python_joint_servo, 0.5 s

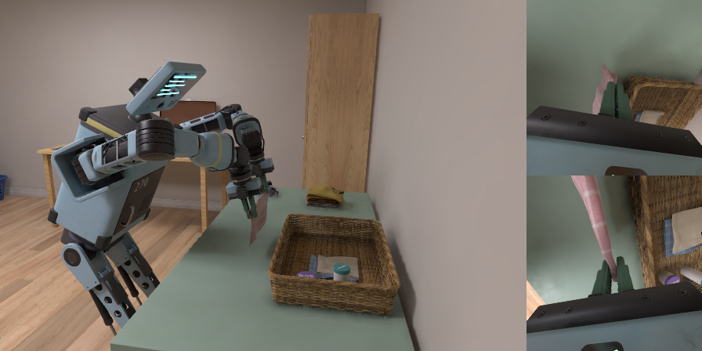R joints 139 27 -118 101 -84 62 -19, 545 -108 165, 25 7 -96, 97 -1 25, 10. L joints 137 28 -111 101 92 -73 -20, 546 129 181, 26 3 -96, 97 -2 26, 2. Torso joints 424. Base. Camera 810 -1305 622, -18 95 -25, 98 19 1
right.servo_j([2.431, 0.472, -2.051, 1.760, -1.459, 1.082, -0.338])
right.gripper.move(0.010)
left.servo_j([2.388, 0.497, -1.941, 1.758, 1.609, -1.276, -0.357])
left.gripper.move(0.002)
torso.move(0.424)
base.move(0.000, 0.000, 0.000)

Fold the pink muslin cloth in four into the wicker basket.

right.servo_j([2.376, 0.441, -2.083, 1.715, -1.526, 1.049, -0.324])
right.gripper.move(0.005)
left.servo_j([2.364, 0.366, -2.028, 1.670, 1.542, -1.326, -0.307])
